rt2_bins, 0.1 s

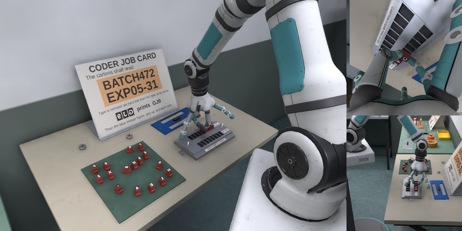R 371 -348 53, -19 -10 -98, 75 -66 -8, 84, tips 0 -17 148, 112 -36 129, 9 14 148, -69 95 129, -112 -36 129. Camera 174 427 604, 33 -77 -55, -90 -43 6

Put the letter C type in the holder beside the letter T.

0 128 128 128 128 128 128 124 128 128 128 128 128 128 128 128 128 128 128 128 128 128 128
